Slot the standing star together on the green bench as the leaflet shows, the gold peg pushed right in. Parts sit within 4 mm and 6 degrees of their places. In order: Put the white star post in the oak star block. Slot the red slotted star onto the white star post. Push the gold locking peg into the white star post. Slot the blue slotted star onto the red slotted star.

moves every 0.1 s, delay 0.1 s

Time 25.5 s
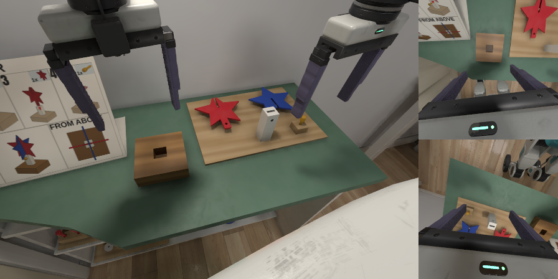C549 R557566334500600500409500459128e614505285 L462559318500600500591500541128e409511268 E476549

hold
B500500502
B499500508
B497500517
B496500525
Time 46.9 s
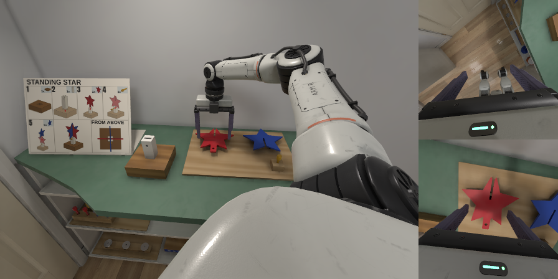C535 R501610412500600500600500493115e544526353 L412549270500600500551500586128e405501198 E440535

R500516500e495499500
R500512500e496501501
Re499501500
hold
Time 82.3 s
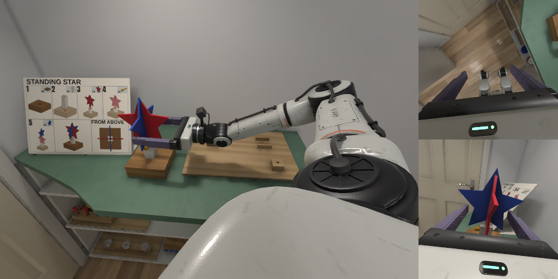C535 R440582384401500514514498599115e565542346 L412548270500600500551500586128e405501198 E440535

R542494494
R547491493
R548488493e530480476
R545488494e525482477
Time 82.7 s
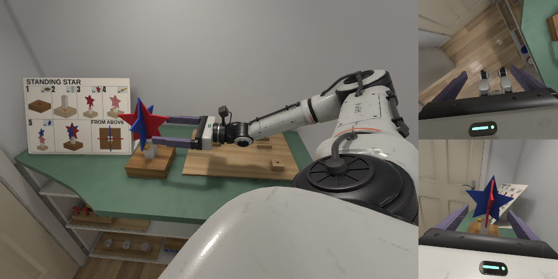C535 R458579381401501515515498599115e576534339 L412548270500600500551500586128e405501198 E440535

R540489494
R531493496
R520495497
R510497499
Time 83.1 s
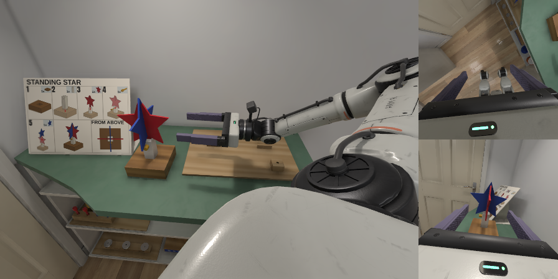C535 R475575379401501515515498599115e585527330 L412549270500600500551500586128e405501198 E440535

hold
hold
hold
hold
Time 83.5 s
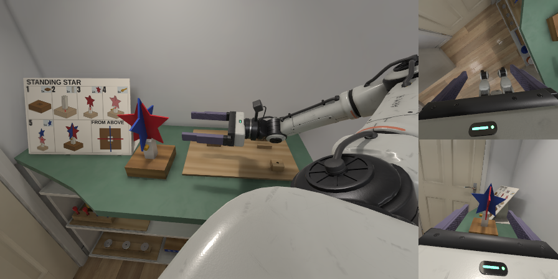C535 R478574378401501514514498599115e586526329 L412549270500600500551500586128e405501198 E440535

hold
hold
hold
hold
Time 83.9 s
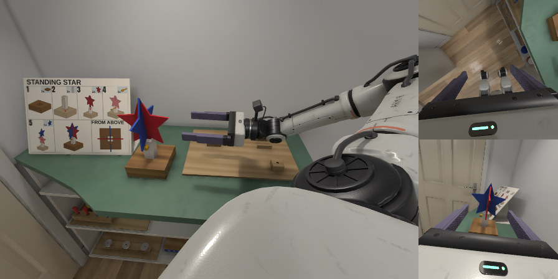C535 R478574378401500514514498599115e586526329 L412549270500600500551500586128e405501198 E440535

hold
hold
hold
hold
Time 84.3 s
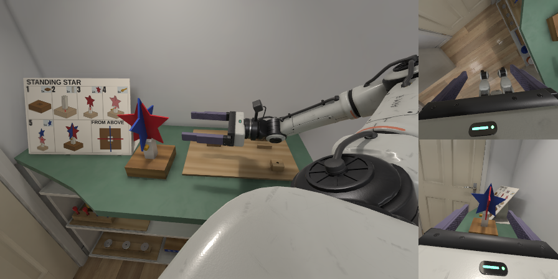C535 R478574378401500514514498599115e586526329 L412549270500600500551500586128e405501198 E440535

done
